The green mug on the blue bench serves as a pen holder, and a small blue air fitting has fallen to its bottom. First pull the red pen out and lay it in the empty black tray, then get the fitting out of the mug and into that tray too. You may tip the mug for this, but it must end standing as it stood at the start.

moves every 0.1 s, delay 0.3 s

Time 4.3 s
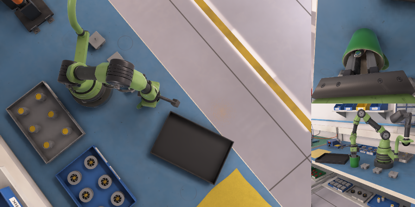C584 R495747285501600504482504402017

hold
R500501500
hold
R500501500500500500483
hold
R500500500
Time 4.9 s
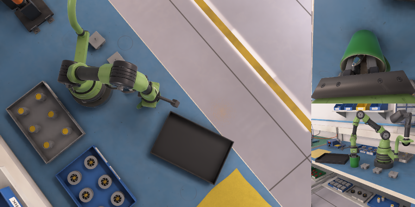C584 R495748285501600504482504402017

hold
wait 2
R500491500
R501479499
R504464499
R507452497500499500500
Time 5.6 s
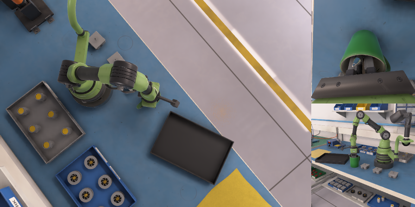C584 R495747285501600504482504402009

R512442494497494497500
R516437489494488494500
R521438482488480491500
R526444476482474489500
R529456468477470490500
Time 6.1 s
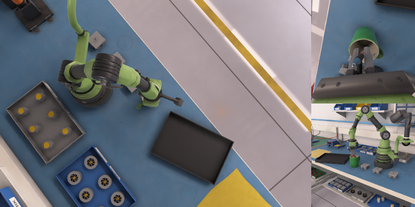C584 R498729283504600502488502401009

R531467462474468494500
R529482457473467501500
R526495455472467507500
R523506455473468512500
R520514458474468515500
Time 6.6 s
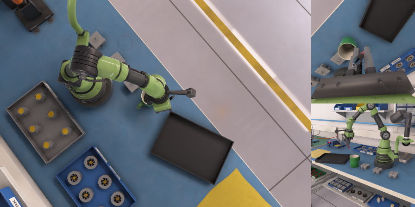C584 R509711270517596477527473407009

R517519461475469518500
R515523463476469520500
R513526465477469522500
R512529467477469523500
R511533468478470524500
